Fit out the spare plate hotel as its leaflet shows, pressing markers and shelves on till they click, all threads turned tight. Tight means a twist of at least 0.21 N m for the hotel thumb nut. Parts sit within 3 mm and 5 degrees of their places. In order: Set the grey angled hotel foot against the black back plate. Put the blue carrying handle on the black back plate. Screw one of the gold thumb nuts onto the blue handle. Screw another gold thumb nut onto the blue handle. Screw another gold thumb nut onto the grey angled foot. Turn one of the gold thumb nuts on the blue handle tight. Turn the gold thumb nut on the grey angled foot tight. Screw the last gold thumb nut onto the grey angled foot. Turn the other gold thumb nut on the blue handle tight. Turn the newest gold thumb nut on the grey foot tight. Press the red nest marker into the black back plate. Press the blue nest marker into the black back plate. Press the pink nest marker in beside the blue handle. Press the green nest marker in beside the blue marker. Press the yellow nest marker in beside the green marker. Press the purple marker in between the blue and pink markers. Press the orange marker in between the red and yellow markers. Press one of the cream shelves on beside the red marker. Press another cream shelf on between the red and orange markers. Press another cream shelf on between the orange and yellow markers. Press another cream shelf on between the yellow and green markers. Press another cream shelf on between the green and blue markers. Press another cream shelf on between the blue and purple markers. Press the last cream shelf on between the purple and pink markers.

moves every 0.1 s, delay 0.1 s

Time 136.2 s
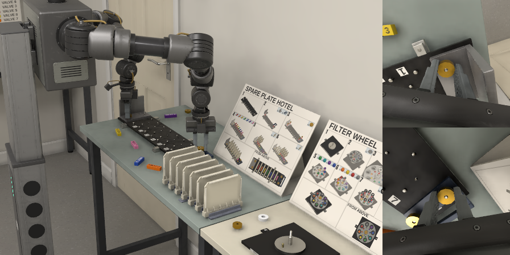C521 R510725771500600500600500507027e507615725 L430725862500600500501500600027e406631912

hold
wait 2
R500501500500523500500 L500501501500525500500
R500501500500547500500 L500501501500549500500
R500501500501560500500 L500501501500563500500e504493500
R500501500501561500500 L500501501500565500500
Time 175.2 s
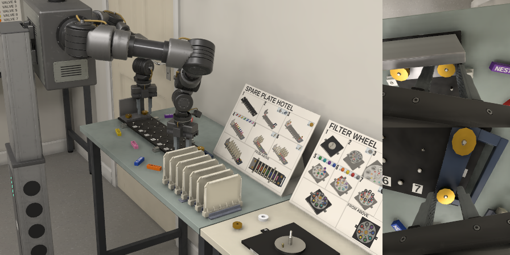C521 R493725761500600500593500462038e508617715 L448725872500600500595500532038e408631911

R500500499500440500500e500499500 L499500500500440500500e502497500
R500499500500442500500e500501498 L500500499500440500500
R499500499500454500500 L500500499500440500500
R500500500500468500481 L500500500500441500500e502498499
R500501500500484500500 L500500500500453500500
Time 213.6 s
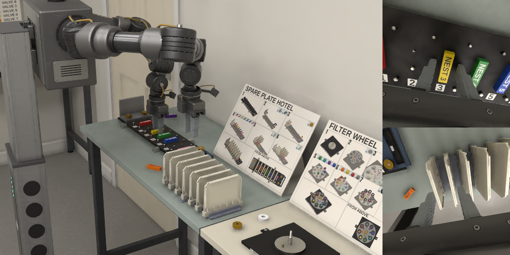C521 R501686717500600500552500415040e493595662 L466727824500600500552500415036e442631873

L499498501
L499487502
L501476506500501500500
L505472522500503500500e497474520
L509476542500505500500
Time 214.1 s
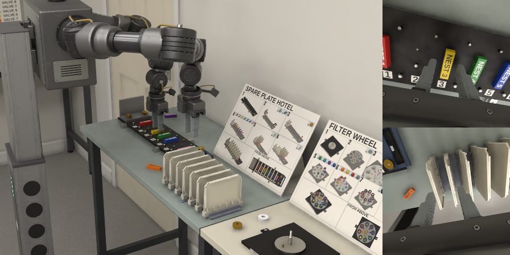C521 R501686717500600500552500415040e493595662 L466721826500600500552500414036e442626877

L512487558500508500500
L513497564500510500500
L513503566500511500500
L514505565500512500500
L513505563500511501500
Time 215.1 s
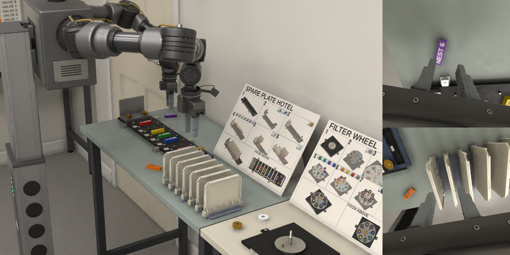C521 R501686717500600500552500415040e493595662 L477720880499600500525500403036e428618898

L500499500
hold
hold
L499509501
L499518501
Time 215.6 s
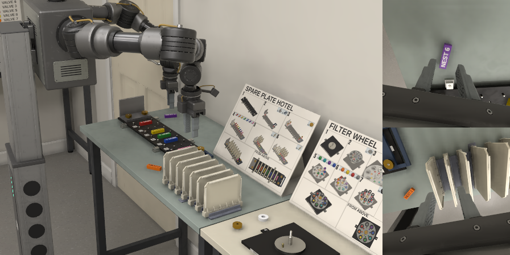C521 R501686717500600500552500415040e493595662 L477719881500600500525500403036e428618898

L499524501
L500523500
L500519500
L500514500500500499464
L500507500
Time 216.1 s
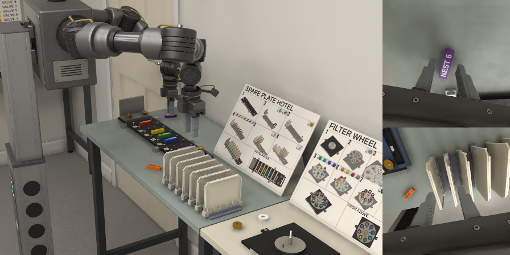C521 R501686717500600500552500415040e493595662 L477730881499600500525500403036e429625895

L499504500
hold
hold
hold
hold
hold
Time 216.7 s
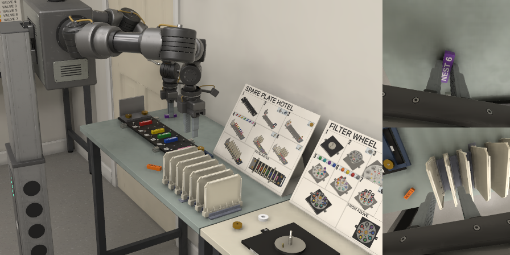C521 R501686717500600500552500415040e493595662 L477731881500600500525500403015e429626895

L498488499
L495474497
L482463489
L466462479
L454468472
L450477470
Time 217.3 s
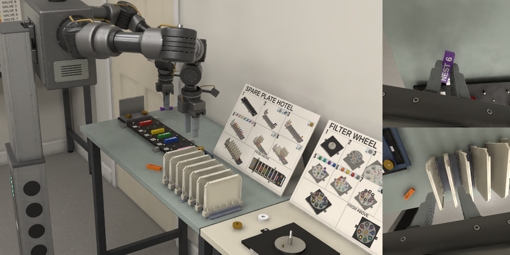C521 R501686717500600500552500415040e493595662 L468717876501600500525500403015e422616904

L455486473
L466491480e494496505
L482495488
L493498496
hold
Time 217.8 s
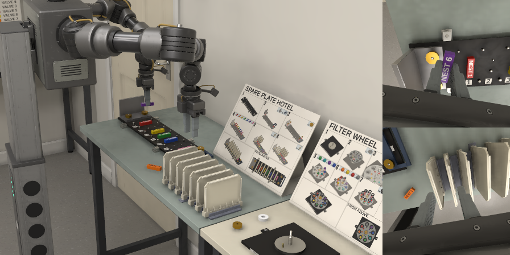C521 R501686717500600500552500415040e493595662 L451711865501600500525500403015e418614908

hold
L500500500
B504500500
B515500499
B527500499
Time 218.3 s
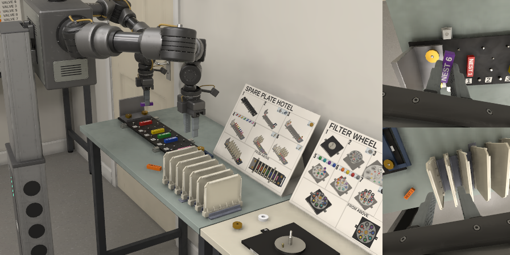C521 R502686717500600500552500415040e495595663 L451711866501600500525500403015e420614909

L504502502500500501500 B530500498
L504503502 B522500498
hold
hold
hold
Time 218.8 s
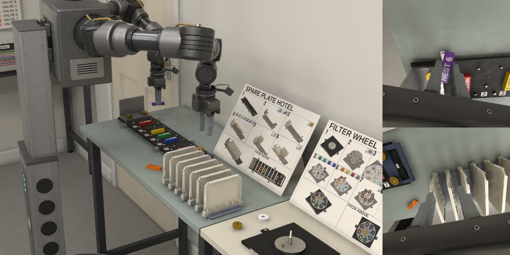C521 R514687722499600500552500415040e503595666 L464712871499600500525500403015e429614912

hold
hold
hold
hold
hold
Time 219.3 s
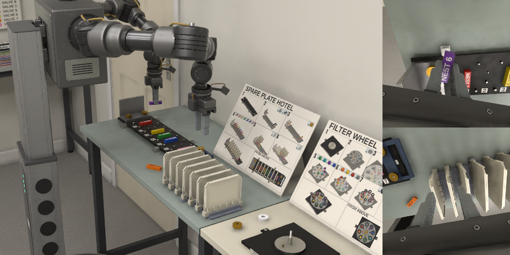C521 R512686722500600500552500415040e503595666 L462712870500600500525500403015e428614912

hold
hold
hold
L505502490500508500500
L509503477500517500500
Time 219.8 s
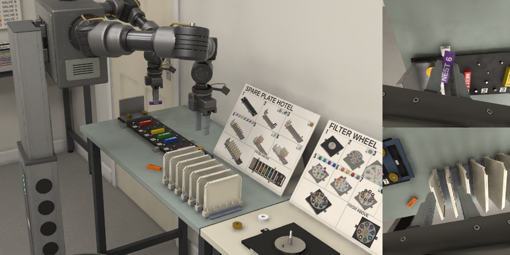C521 R511686721500600500552500415040e503595666 L461711870500600500524500403015e429615911

L512503460500530500500
L514503450500540500500
L515504445500549500500
L516505447500554500500e537498455
L516505450500555500500
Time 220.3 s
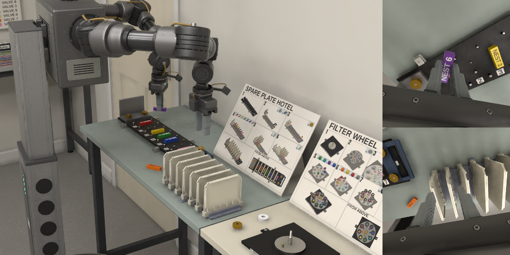C521 R511686721500600500552500415040e503595666 L467713851500600500470500405015e443616898

L515504451500556500500
L514504451499556500500
L513503453499556500500
L514503452500556500500
L515504452500556500500
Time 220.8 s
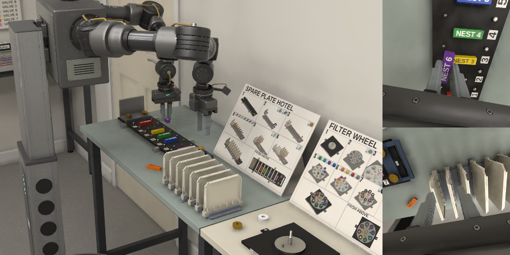C521 R511686721500600500552500415040e503595666 L475716826500600500404500471015e458615875

L516505450500556500500
L516505448499555500500
L516506446499552500500e508503443
L515508449500547499500e504507445
L511512461500534499500
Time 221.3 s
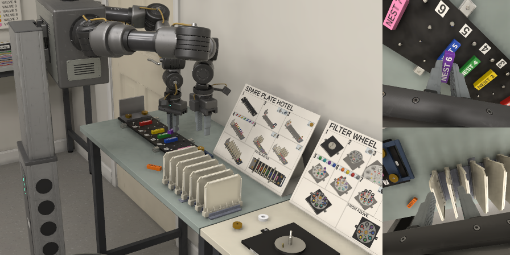C521 R511686721500600500552500415040e503595666 L484719798499600500426499567015e465615842

L506514477500521499500
L503511490499510500500
L502507496499504500500
hold
hold
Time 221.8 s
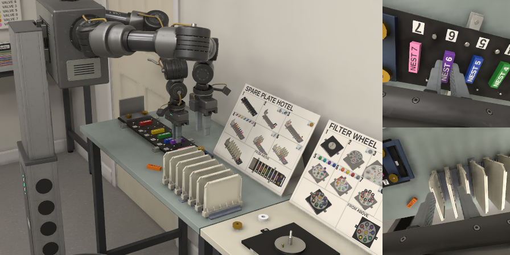C521 R511686721500600500552500415040e503595666 L487723789500600500447500585015e465618833

hold
L500503500
L501506500
L501508500
L501508501501501500500
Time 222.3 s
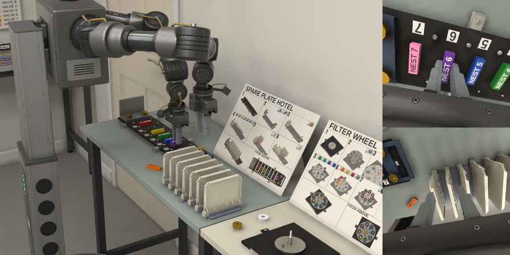C521 R511686721500600500552500415040e503595666 L487725788500600500447500585015e465619833

L500509501
L499510500
L499511500
L499513500
hold
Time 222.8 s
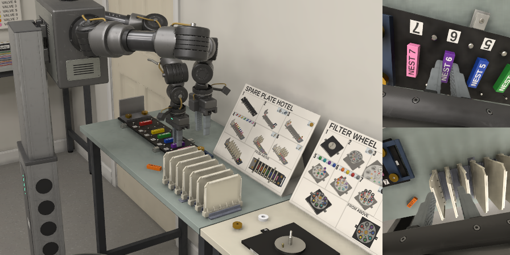C521 R511686721500600500552500415040e503595666 L487727789500600500448500585015e464621831

hold
L499508500
L499503500
L499501500
L499499500
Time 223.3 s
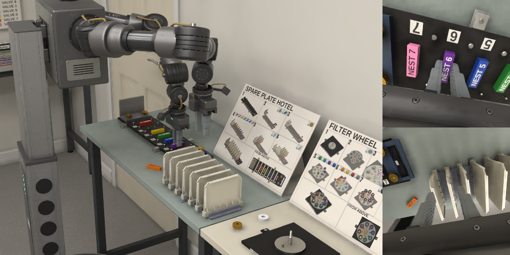C521 R511686721500600500552500415040e503595666 L487727789500600500448500585015e465620832

L499498500
hold
hold
L499499500
L499500500500500500521
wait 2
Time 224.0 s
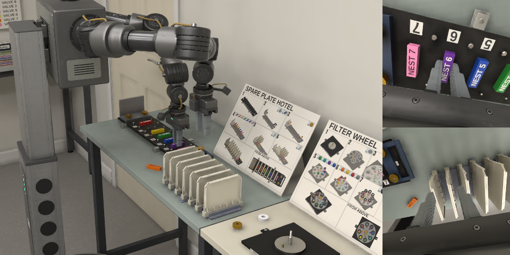C521 R511686721500600500552500415040e503595666 L487727788500600500448500585025e465620832

hold
L500498500
L500488500
L500476500
L500469501
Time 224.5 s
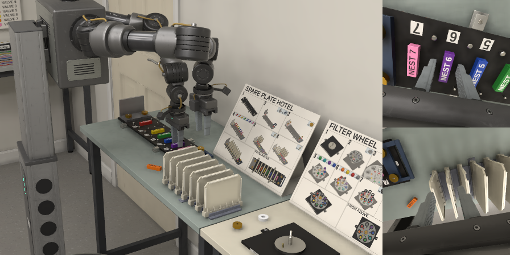C521 R512686721500600500552500415040e503595666 L487724788500600500448500585036e465617833

L500470501
L500480500
hold
hold
hold
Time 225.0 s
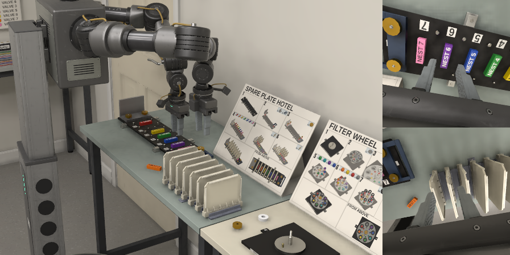C521 R511686721500600500552500415040e503595666 L487714788500600500448500585036e466610834

hold
L499500501
hold
L500500501
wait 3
B498500504
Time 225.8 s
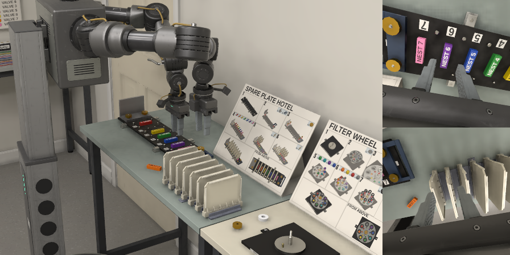C521 R511686721500600500552500415040e503595666 L487714789500600500448500585036e466610835

B491500517
B480499535
R498499502 L497499502 B470499552
L495499502500499499500 B464498563
B462498567
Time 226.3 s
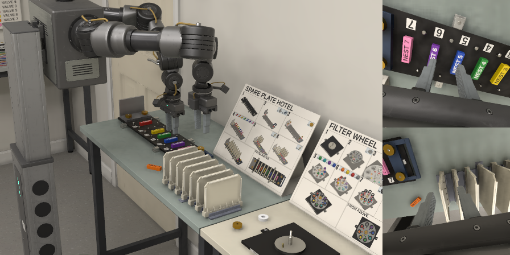C521 R510687730500600500559500420040e505595674 L479715795499600500441499581036e453610839

B463498565
L501500500 B468498555
B476499542
B485499525
R501500500 L502501499
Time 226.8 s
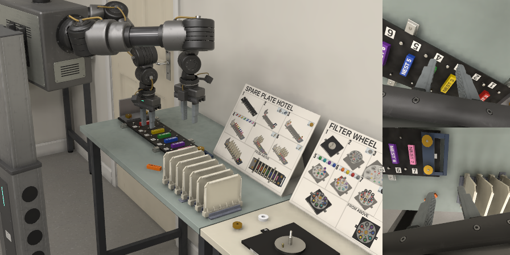C521 R499686750500600500576500435040e508595695 L455714807500600500424500565036e420610844

R501500499
hold
L501500500
L499499500500501500500
hold
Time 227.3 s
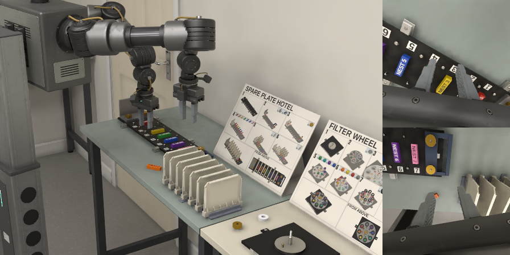C521 R499686750500600500576500435040e507595695 L455715807500600500423500564036e420610844

hold
hold
hold
hold
hold
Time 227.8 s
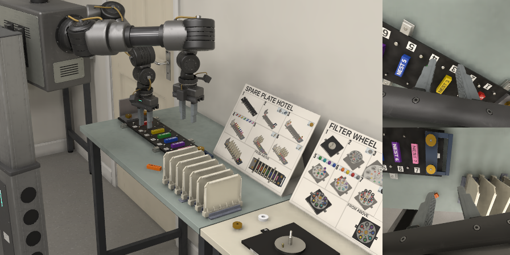C521 R499686750500600500576500435040e507595695 L454714807500600500424500565036e420610844

R491508499500491500496
R483517498500479500500
R475526496500465500500
R472529495500454500500
R471531495500448500500e504518512
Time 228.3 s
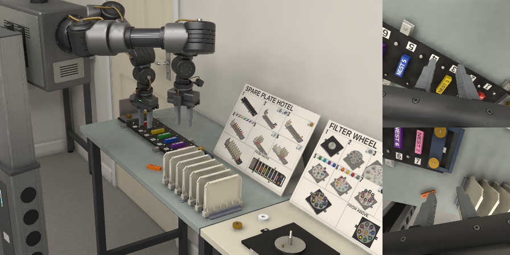C521 R493692749500600500590500457036e508598696 L454714807500600500424500565036e420610844

R471530495500446500500
R471529495500446500500
R471529495500446500500
R470531495500446501500e501526516
R470531495500448501500
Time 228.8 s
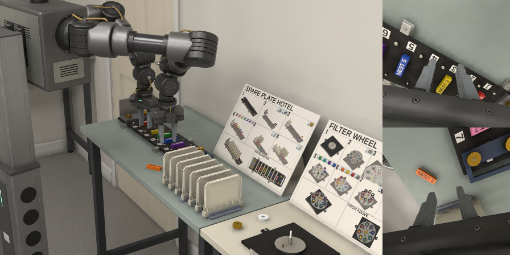C521 R477709746500600500584500554036e510612705 L454714807500600500424500565036e420610844

R473528496500457500500
R478522497501470500500
R487512498501484500500
R495504499500494500500
R499500500
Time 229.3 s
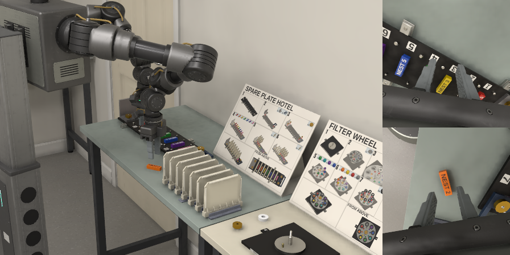C521 R467720744500600500543500590036e509621709 L454714807500600500424500565036e420610844

hold
hold
R500509500
R501517500
R501523500
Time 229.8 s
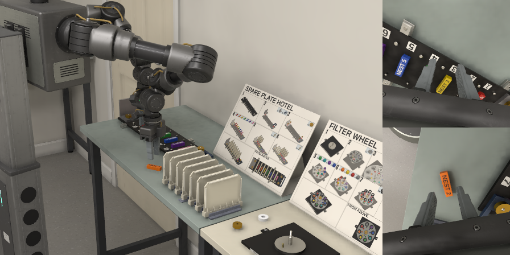C521 R466722744500600500543500590036e508624709 L454714807500600500424500565036e420610844

R500522501
R499519500
R500514500500501500464
R500508500
hold
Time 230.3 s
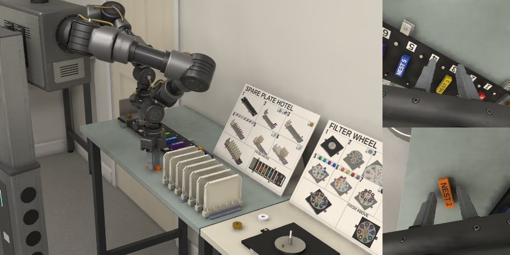C521 R467731744500600500543500590036e507630709 L454714807500600500424500565036e420610844

hold
hold
hold
hold
R500488501 L492497508500496500504
R499476506500501500500 L482494518500491500500
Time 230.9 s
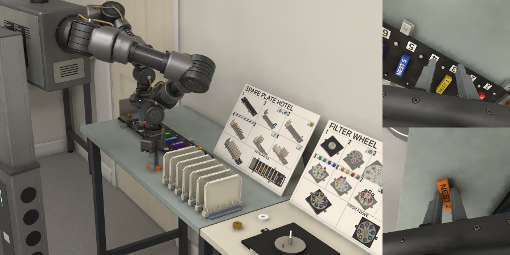C521 R467731745500600500543500590015e507629709 L454714807500600500424500565036e420610845

R498469523500509500500 L471490531500484500500
R496472541500519500500 L463488538500479500500
R495482556500530500500 L459487545500474500500
R495492563499538500500e497493570 L457486546499470500500
R495498566500544500500 L456486546499466500500
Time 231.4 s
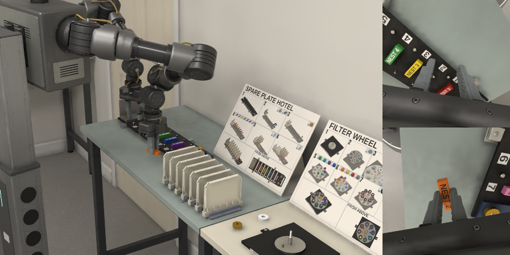C521 R465719761500600500568500573015e509623731 L438709824500600501407500536040e408606869

R495499566500547500500 L456485545500464500500
R494500564501549500500 L456486544500463501500
R494500564501551499500 L456485545500462501500
R494500564500552499500 L457486545500462501500
R494500566500551500500 L457486545500461501500
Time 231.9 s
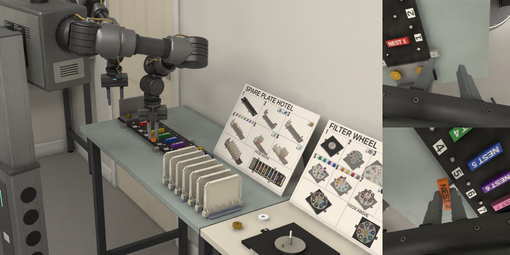C521 R462719794500600500600500498015e500624759 L416701846500600500404500473040e385602893

R495500566500549500500 L456486546500461500500e443484534
R494500564501546500500e471499547 L456485545500461500500e438484530
R494502562501542499500e468495547 L456485545500462500500e434486526
R496504558501536499500e466500544 L456486545500463501500
R497509543500525499500 L456486545500466501500
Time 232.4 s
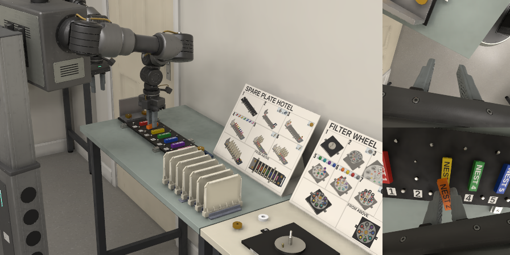C521 R459720826499600500568500427015e485625782 L394694869501600500442500419040e353595908

R498512525501515500500 L457486544500468501500
R500511511501507500500 L458485542500471500500
R501506504 L462486539501475500500
R501503501 L468489533501481500500
L475492525500487501500
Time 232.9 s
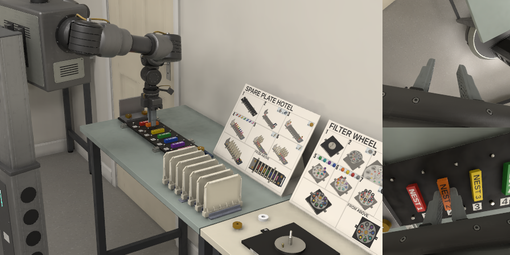C521 R458724837500600500552500415015e479628786 L374688888501600500486500401040e324593911

L486496514500493501500e481496498
hold
R501500500500501500500
hold
hold
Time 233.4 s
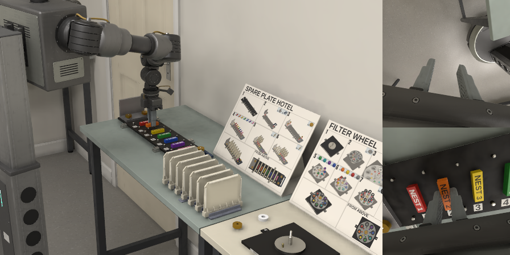C521 R458725837500600500552500415015e479628786 L368686895500600500498500400040e314592910

hold
hold
L500500500
R500499499
hold
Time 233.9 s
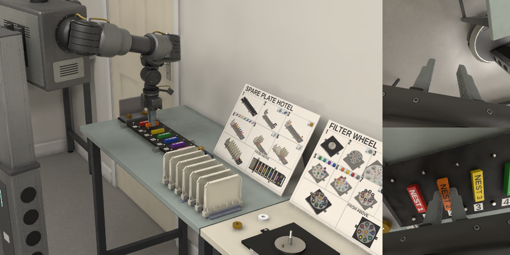C521 R458725837500600500552500415015e479628787 L368686895500600500498500400040e315592910

hold
R499500500
hold
R499501500
R499503499500499500500
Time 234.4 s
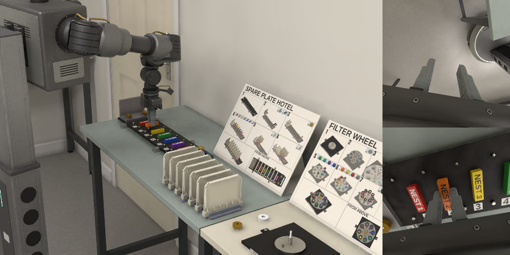C521 R458724837500600500552500415015e479628787 L368686895500600500498500400040e315592910

R499505499
R499507499
R500508500
R500509500
R500509500
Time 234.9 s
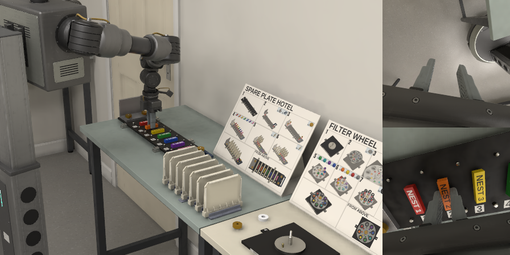C521 R458727837500600500553500415015e478630787 L368686895500600500498500400040e315592910

R500512500
R500512500
R500512500
R500510500
R500504500
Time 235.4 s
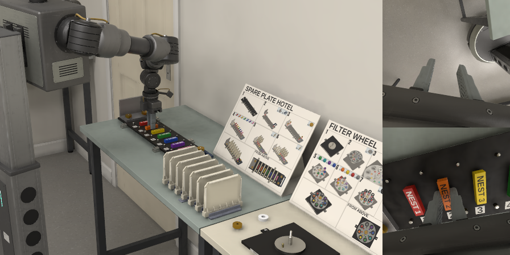C521 R458728836500600500553500415015e478630787 L367686895500600500498500400040e315592910

R500501500
R500498500
hold
R500497500
hold
hold
